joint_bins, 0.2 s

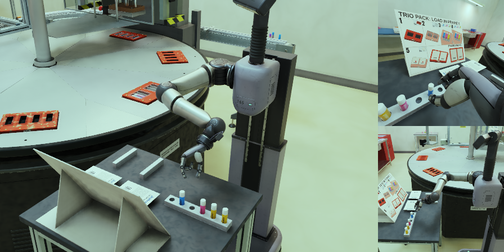R joints 82 28 86 106 28 88 -30, 572 4 1001, 53 37 -76, 58 -81 1, 18, tips 13 18 104, 13 61 105, 5 36 62, -8 34 56. Torso joints 826. Base. Camera 1545 567 1791, -76 -45 -47, -52 85 3

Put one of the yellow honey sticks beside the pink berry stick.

128 113 130 113 131 118 118 56 128 128 128 128 128 128 128 128 128 128 128 128 128 128 128 128
